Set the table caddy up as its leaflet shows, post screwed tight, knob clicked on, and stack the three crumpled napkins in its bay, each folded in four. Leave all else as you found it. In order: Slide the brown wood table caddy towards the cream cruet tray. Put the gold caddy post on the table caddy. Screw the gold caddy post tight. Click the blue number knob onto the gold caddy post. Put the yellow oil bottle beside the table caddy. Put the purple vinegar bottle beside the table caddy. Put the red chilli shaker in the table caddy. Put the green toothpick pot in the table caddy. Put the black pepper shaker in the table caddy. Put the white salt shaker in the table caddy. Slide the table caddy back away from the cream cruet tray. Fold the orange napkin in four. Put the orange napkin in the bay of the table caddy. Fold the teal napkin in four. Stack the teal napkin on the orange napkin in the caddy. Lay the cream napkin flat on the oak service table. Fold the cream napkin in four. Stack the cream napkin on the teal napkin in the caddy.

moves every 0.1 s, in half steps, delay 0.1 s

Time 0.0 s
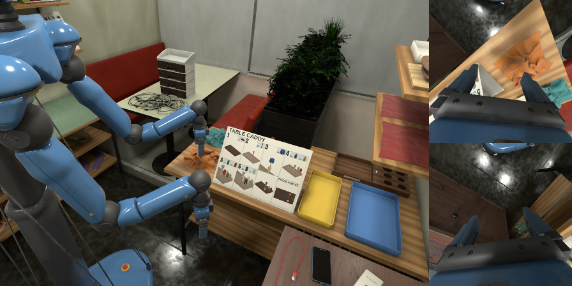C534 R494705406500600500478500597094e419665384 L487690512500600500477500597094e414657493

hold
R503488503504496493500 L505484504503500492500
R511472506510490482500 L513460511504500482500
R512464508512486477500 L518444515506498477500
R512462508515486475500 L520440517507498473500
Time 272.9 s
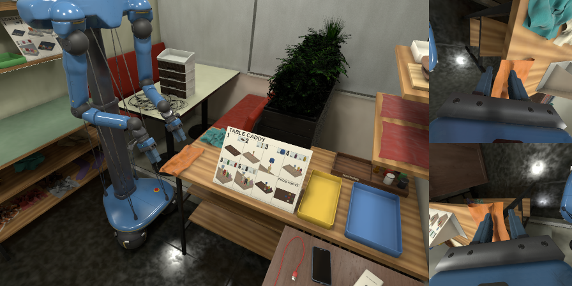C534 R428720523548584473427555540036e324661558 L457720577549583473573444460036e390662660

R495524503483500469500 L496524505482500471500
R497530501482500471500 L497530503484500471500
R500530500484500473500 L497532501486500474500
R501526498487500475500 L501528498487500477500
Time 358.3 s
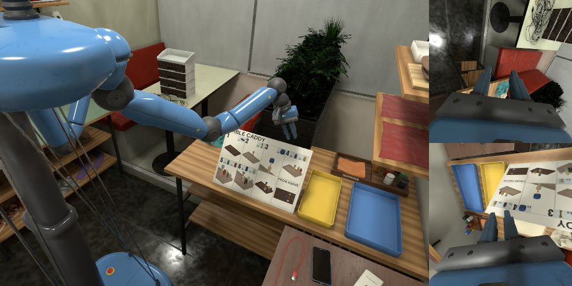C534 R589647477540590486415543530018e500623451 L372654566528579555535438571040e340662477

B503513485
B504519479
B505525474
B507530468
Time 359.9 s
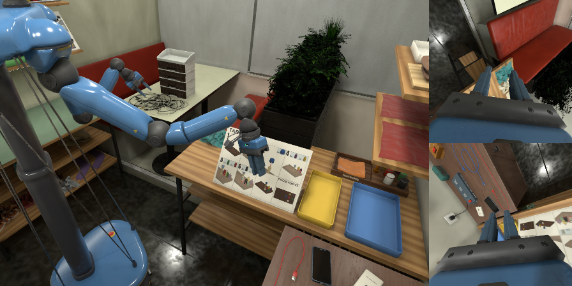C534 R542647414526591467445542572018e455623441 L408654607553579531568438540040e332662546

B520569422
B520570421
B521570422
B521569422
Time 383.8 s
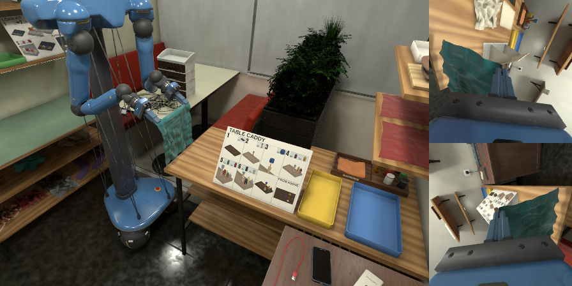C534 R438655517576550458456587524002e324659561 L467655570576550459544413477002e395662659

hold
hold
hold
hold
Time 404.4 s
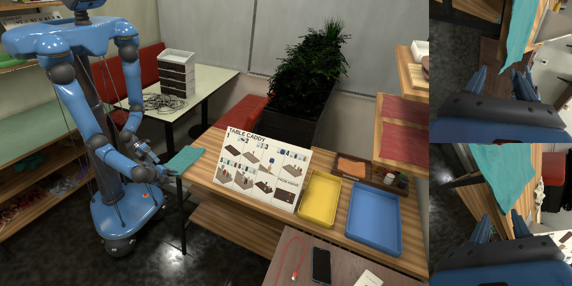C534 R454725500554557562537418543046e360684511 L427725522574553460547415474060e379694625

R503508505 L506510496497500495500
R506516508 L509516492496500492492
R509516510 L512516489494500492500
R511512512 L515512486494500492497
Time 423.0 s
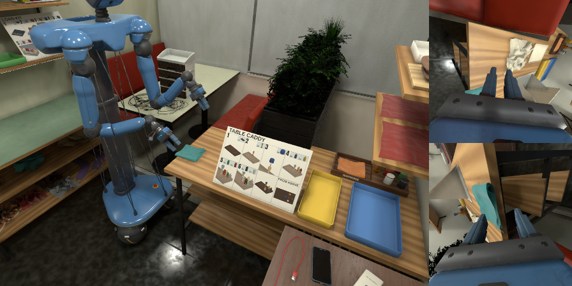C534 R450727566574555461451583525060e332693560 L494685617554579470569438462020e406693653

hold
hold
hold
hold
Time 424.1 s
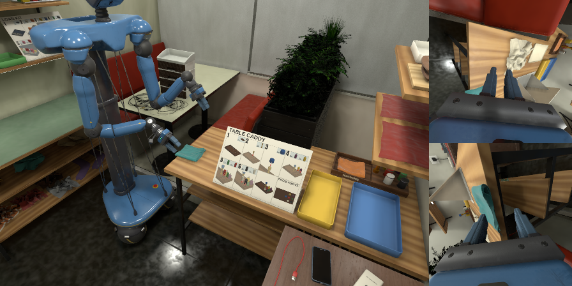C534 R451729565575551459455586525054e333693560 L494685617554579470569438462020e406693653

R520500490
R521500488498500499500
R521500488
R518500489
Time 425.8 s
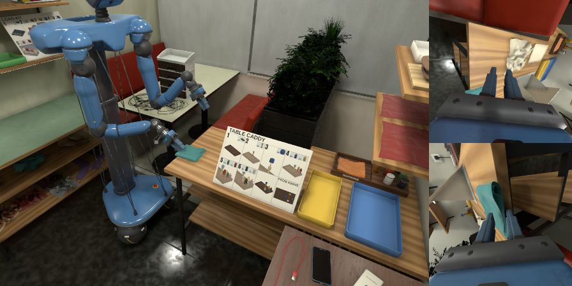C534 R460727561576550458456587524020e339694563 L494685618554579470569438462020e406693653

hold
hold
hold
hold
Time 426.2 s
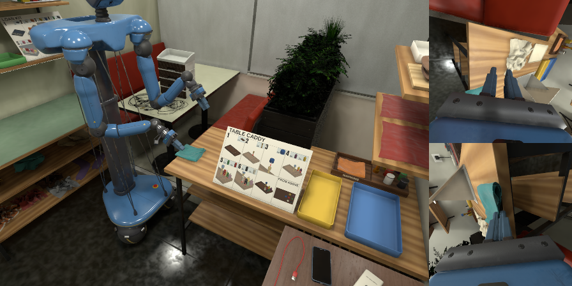C534 R460727561576550458456587524003e339694563 L494685618554579470569438462020e406693653

hold
R501480498503500505500
R503458497507500511500
R510450495509500511500
R513452494506500513500
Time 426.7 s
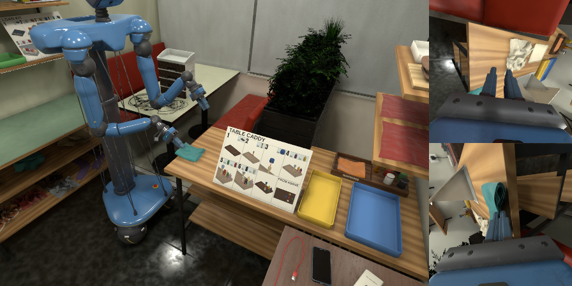C534 R460721560573555460452584527003e340694563 L494685618554579470569438462020e406693653

R518456489506500515500
R523462487508500513500
R516478491506500508500
hold
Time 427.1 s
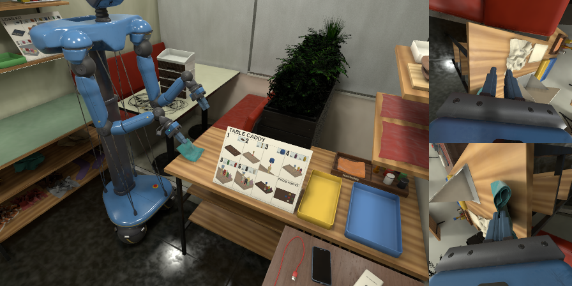C534 R465712558568564463444577531003e348694565 L494685618554579470569438462020e406693653

R500498500
hold
hold
hold
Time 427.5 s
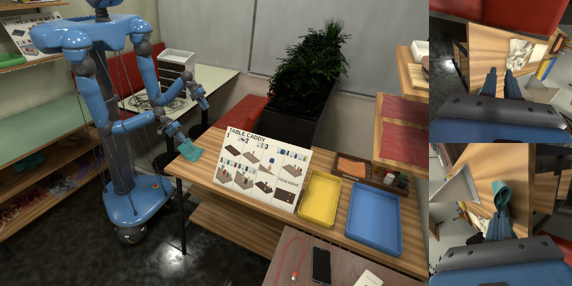C534 R465712558567564463444577531003e349693565 L494685618554579470569438462020e406693653

hold
hold
R500500500
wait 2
R500498500 L500498500
R500490500e502490501 L500490500e500490500
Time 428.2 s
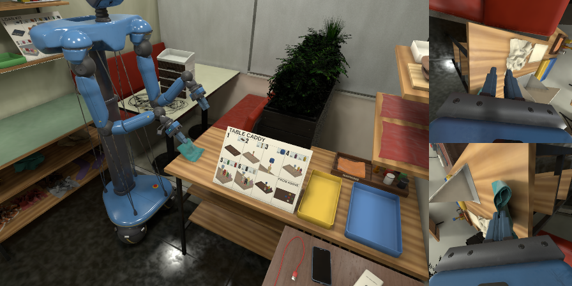C534 R465712558567564463444577531003e349693565 L494685618554579470569438462020e406693653

R500476500e502476501 L500476500e500476500
R500460500e502464501 L500460500e503464499
R500450500e504460501 L498450499e508458496
R498452499e502460501 L498452499e505458497
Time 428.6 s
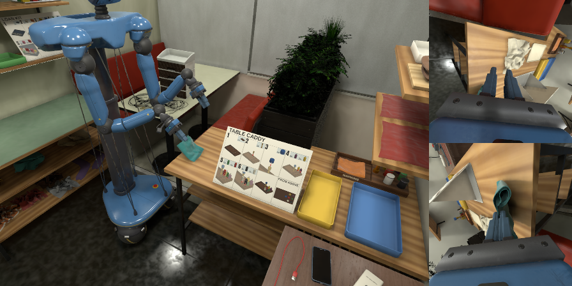C534 R465707558567564463444577531003e349689565 L494680618554579470569438462020e407688653

R498458499e500460500 L500458500e503460499
R500462500e500460500 L500462500e500460500
R500460500e502460501 L500460500e500460500
R500462500e500460500 L500464500e497460501
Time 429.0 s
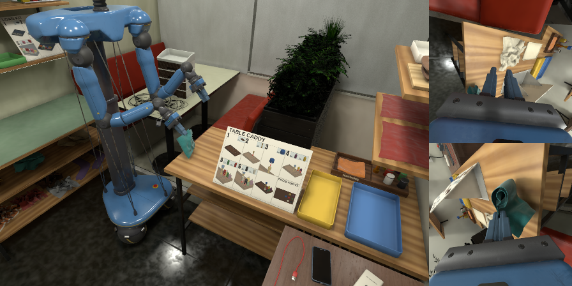C534 R465697558567564463444577531003e350680565 L494670617554579470569438462020e407679653

R500474500e498460499 L500474500e489462502
hold
L499498502
hold
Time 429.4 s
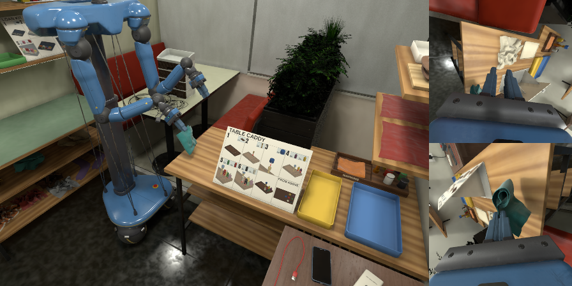C534 R465692558567564463444577531003e349672565 L494665617554579470569438462020e406672653

hold
hold
hold
L498498499
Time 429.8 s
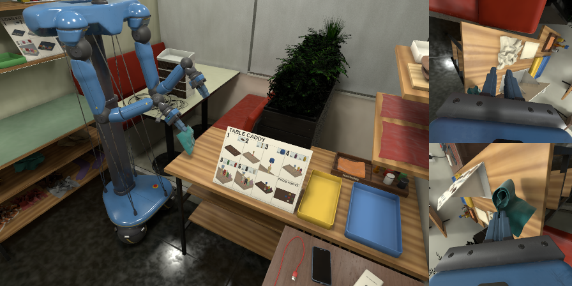C534 R465692558567564463444577531003e349673565 L494665618554579470569438462020e406672653

hold
hold
R500498500
hold
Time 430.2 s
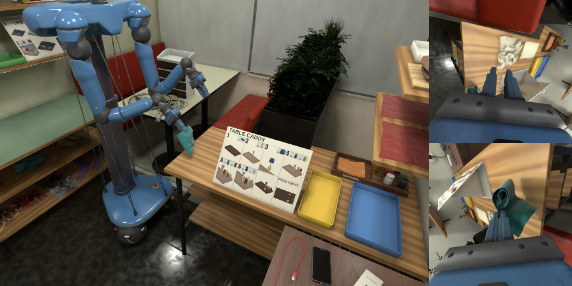C534 R465692558567564463444577531003e349673565 L494664618554579470569438462020e406672653

hold
hold
hold
hold
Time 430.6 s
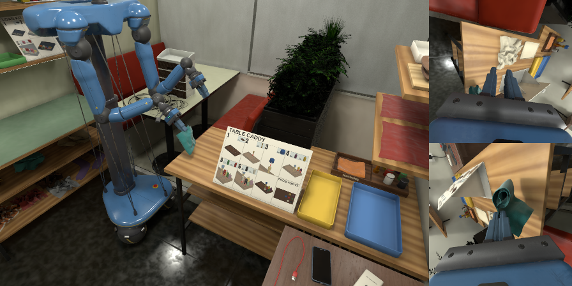C534 R465692558567564463444577531003e349673565 L494664618554579470569438462020e406672653

hold
hold
hold
hold
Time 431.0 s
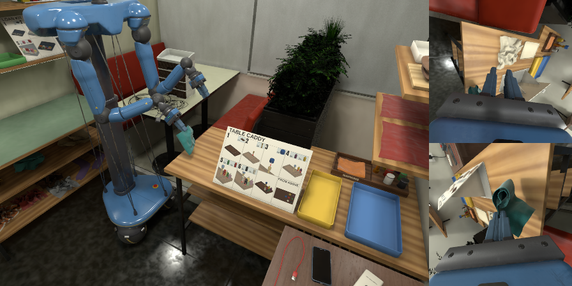C534 R465692558567564463444577531003e349673565 L494664618554579470569438462020e406672653

hold
hold
hold
hold
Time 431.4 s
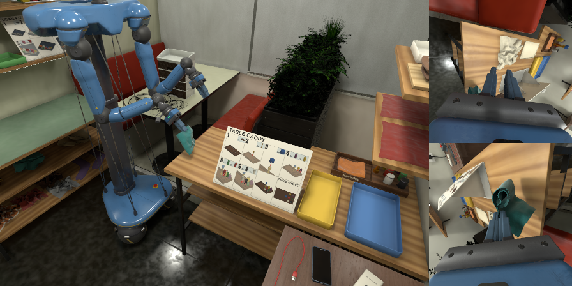C534 R465692558567564463444577531003e349673565 L494664618554579470569438462020e406672653

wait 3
R501468479501508503500
R504438457501518503500
R505428447503520503500
R505430442501522503500
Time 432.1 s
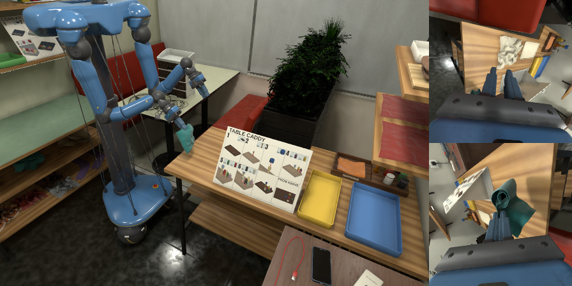C534 R465685553564565460445576535003e353672565 L494664618554579470569438462020e406672653

R504434438501522503500
R501440435501524503500
R498444430501524503500
R493448426501524503500
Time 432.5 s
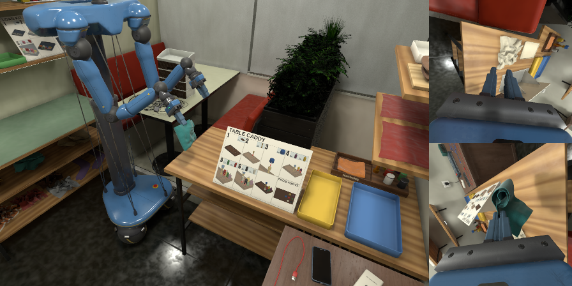C534 R466670540556567451450574545003e364670565 L494664618554579470569438462020e406672653

R490452425502526501500
R486454423502526501500
R482458422502524501500
R480462422502522501500
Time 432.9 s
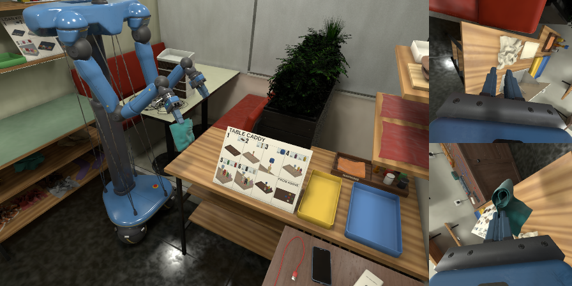C534 R464660523545568442459573555003e374667561 L494664618554579470569438462020e406672653

R478464421501522503500
R476464420499524502500
R474466421500524500500
R472466421502522501500
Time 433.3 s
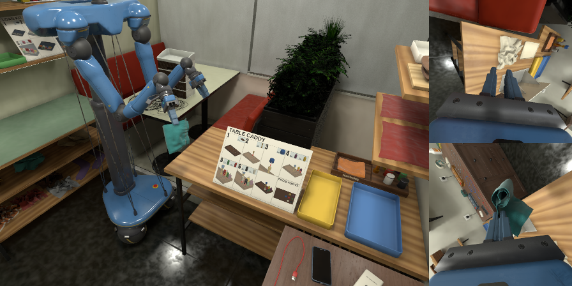C534 R460652505533569436468572562003e381663555 L494664618554579470569438462020e406672653

R470468420502522501500
R467472421502524501500
R467472423502524501500
R467472423502520501500
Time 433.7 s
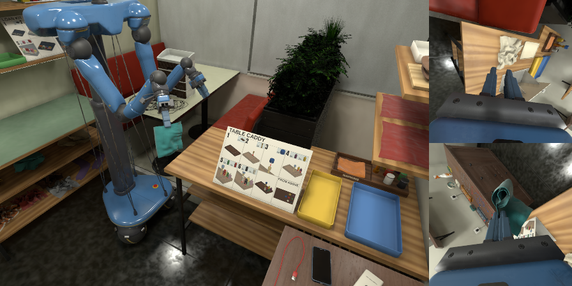C534 R452644486520571432481571568003e388658544 L494664618554579470569438462020e406672653

R464474425504516501500
R462474426504514501500
R460474425504514499500
R457476426504514499500
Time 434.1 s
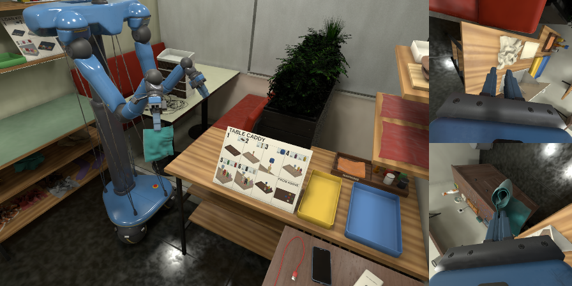C534 R445639471512573432488569572003e390654537 L494664618554579470569438462020e406672653

R455478428504512499500
R454478430504512499500
R452478429504512499500
R450478430502512501500
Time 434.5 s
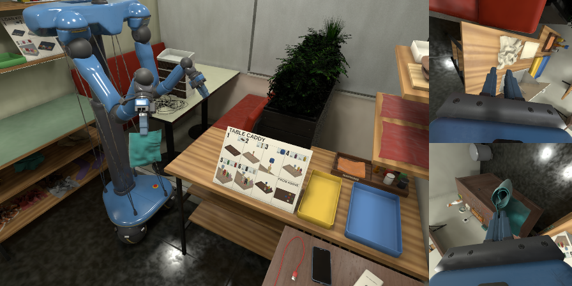C534 R436634454505575434495566575003e390649526 L494664618554579470569438462020e406672653

R449480432502512501500
R448480434504512499500
R446482435504512499500
R444484435504512499500
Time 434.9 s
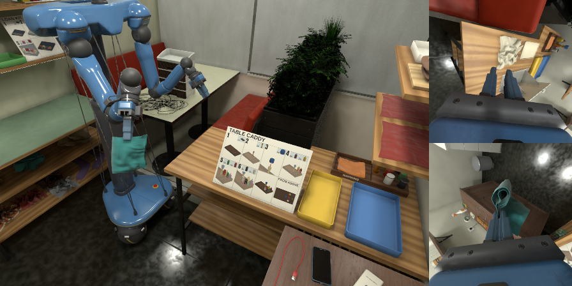C534 R425630439499577436502564577003e388644515 L494664618554579470569438462020e406672653

R442484434504512499500
R441486436504512499500
R441488438502512501500
R438488439502510501500
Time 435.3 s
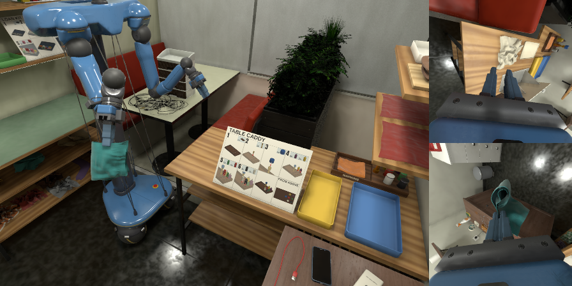C534 R412627424494579440509561579003e383637505 L494664618554579470569438462020e406672653

R436490440504510499500
R436490440504512499500
R436492440503512499500
R440494446503510499500
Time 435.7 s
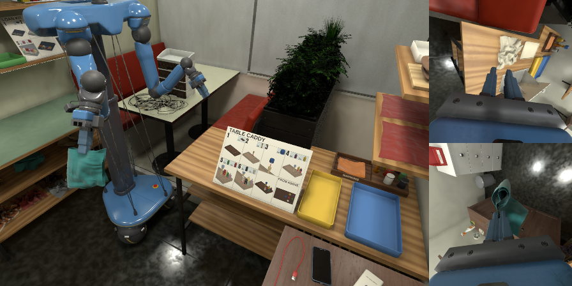C534 R398625410489581443516558580003e377631496 L494664618554579470569438462020e406672653

R462496468502506501500
hold
hold
hold
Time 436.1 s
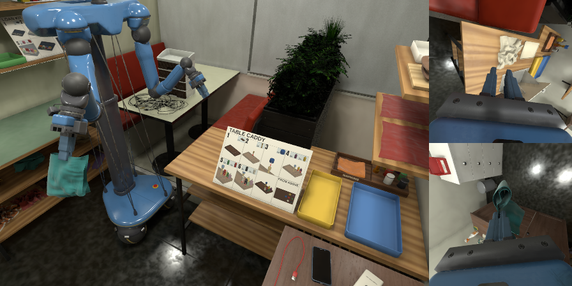C534 R390624403486582445520557580003e373627491 L494664617554579470569438462020e406672653

hold
hold
R498500499
B500498502
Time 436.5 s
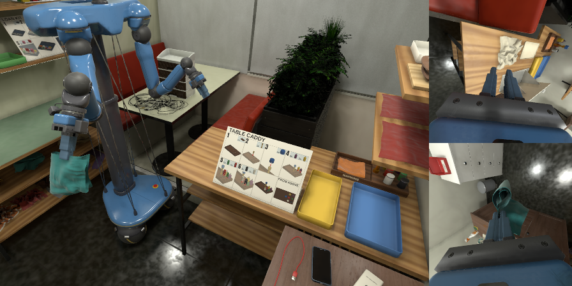C534 R390624403486582444520557580003e374627491 L494664618554579470569438462020e406672653

B499495506
B499491509
B498488512
B498485516
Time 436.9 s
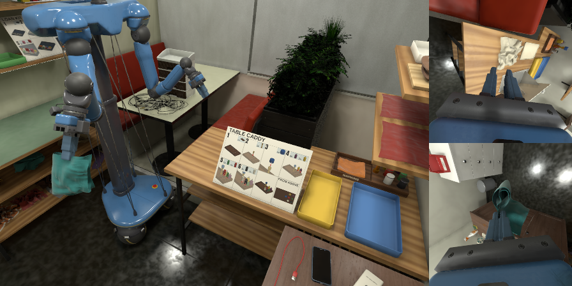C534 R393624402487582444518557580003e374627490 L493665618554579471570438463020e404672653

B497482519
B497479522
B497476525
B497473528
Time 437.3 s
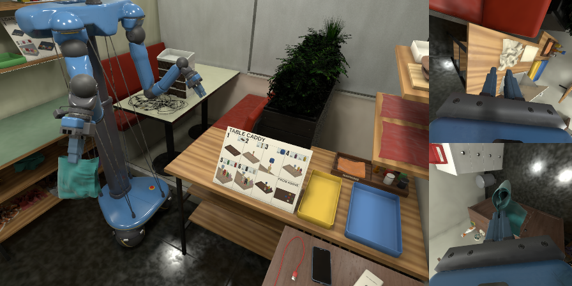C534 R400624398490582444514557581003e377627485 L488664620556579474571438467020e398672649

B496470531
B496468534
B496465537
B496463539
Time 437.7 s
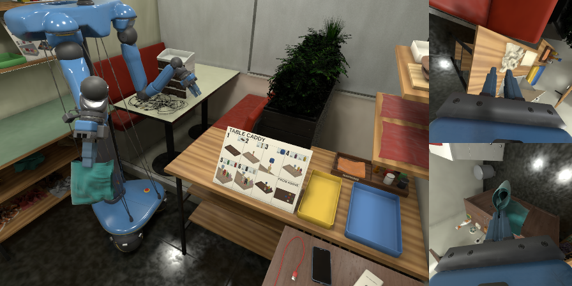C534 R415624393496582443505557582003e384627475 L478664623559579480575438475020e384672641

B495460541
B495458544
B495456546
B495454548
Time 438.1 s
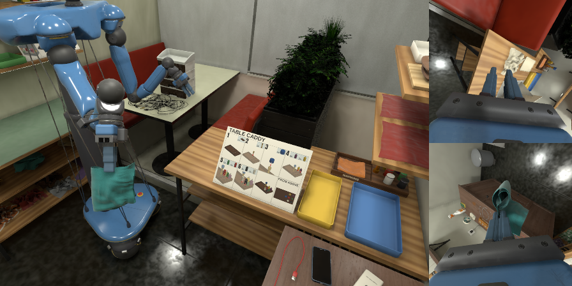C534 R432624389503582443496557582003e390627468 L468664624560579487577438484020e374672633

B495452549
B495451551
B495450553
B495448555
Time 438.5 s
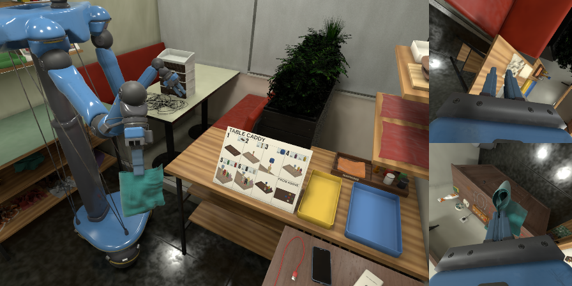C534 R457624386513582444482557580003e405627456 L453664625562579498579438497020e357672615

B495447556
B494446556
B494446556
B495445557
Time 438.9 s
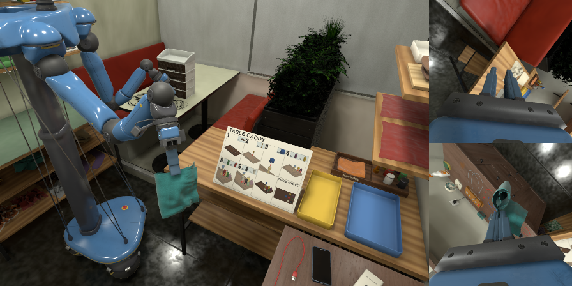C534 R483624388522582447468557575003e419627448 L438664622561579509578438511020e345672596

B495445558
B494444558
B494445558
B495445558
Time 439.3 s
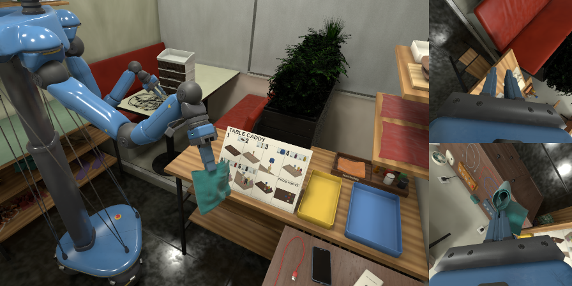C534 R506624394530582451457557570003e431627443 L424664618559579518575438523020e338672580

B495445557
B494446556
B494447556
B495448555
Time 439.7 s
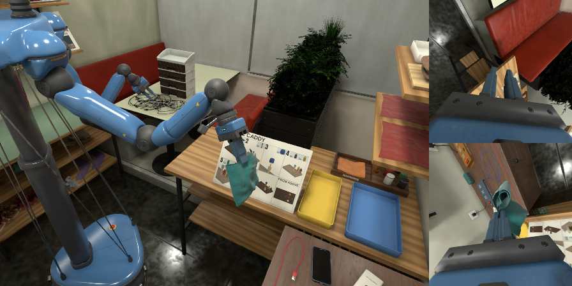C534 R531624404538582457445557561003e448627440 L410664610555579528570438536020e332672557

B495449553
B495451552
B495452550
B495453548
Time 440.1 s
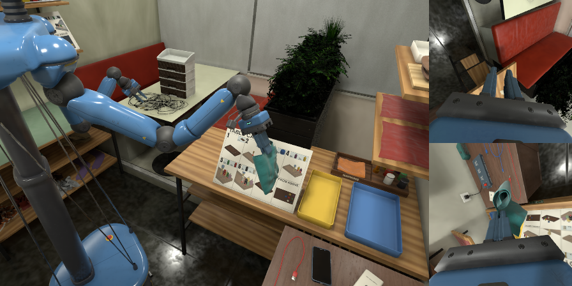C534 R551624418545582464436557551003e464627440 L399664601549579537563438547020e330672536

B495455546
B495458545
B495460543
B495462540
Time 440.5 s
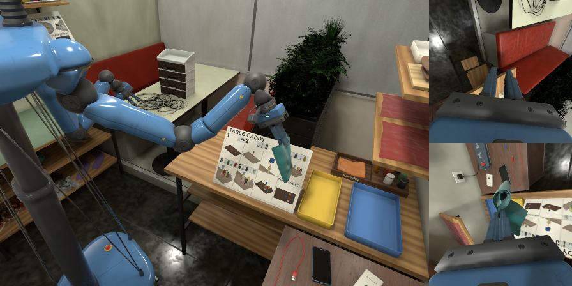C534 R568624433549582471429557541003e478627441 L390664592544579544556438556020e331672517

B496465537
B496467534
B496470532
B496472529
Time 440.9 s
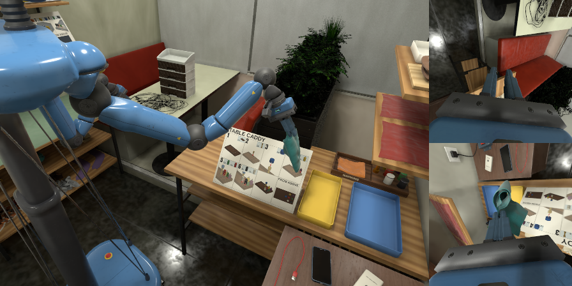C534 R579624446553582477425557532003e489627444 L384664583538579549549438562020e334672503

B497475526
B497478522
B498482519
B498485516
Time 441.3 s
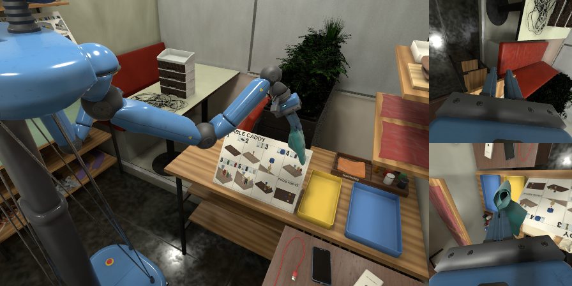C534 R586624456554582482422557526003e497627447 L380664577534579552543438566020e337672492

B498488514
B498491510
B499494506
B500497503
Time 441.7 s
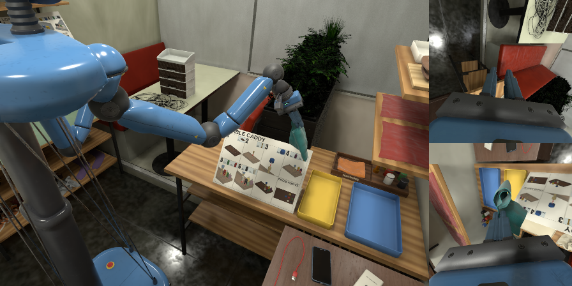C534 R589624462555582484421557523003e501627449 L378664573532579553540438568020e339672487

B501497502
B504492504
B508484508
B512476511
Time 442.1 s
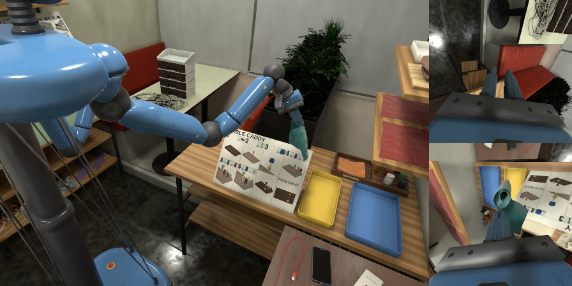C534 R590623464556582485421558522003e504627450 L378664573531579553539438568020e342672486

B516469514
B519463518
R509506499 B522457521
B525452523
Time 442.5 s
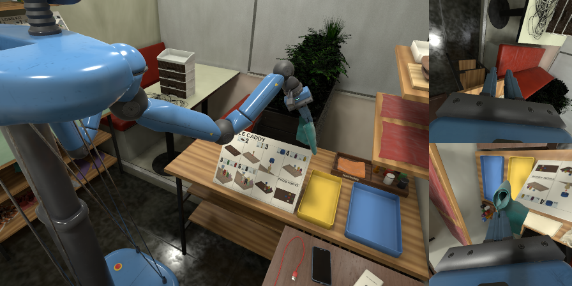C534 R603624472556582487420557519003e515627454 L387664573529579555537438569020e353672484

B527448525
B529445527
B531443529
B532441530
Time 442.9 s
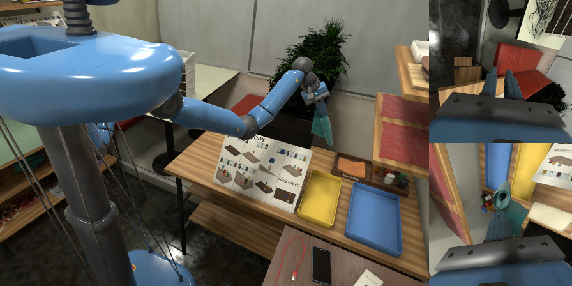C534 R625624489557582491419557512003e539627464 L401664572525579557531438572020e374672482

B532440530
B532439529
B532440529
B531442529
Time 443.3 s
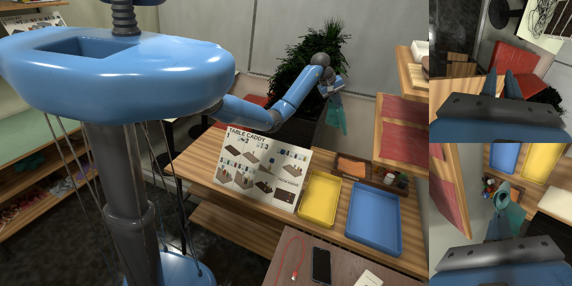C534 R649624511557582496418557505003e565627479 L419664574519579559525438575020e400672481

B530444528
B528447526
B525452523
B522457521
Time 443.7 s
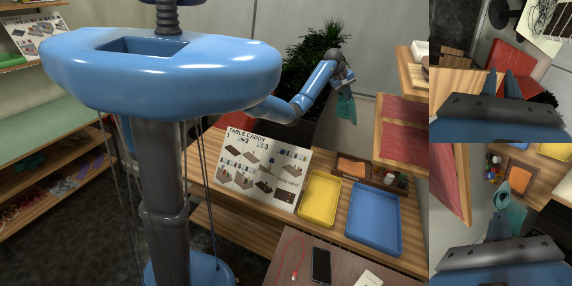C534 R670624534557582501418557498003e589627495 L435664576514579560518438577020e424672482

B519463518
B516469516
B513475512
B509482509
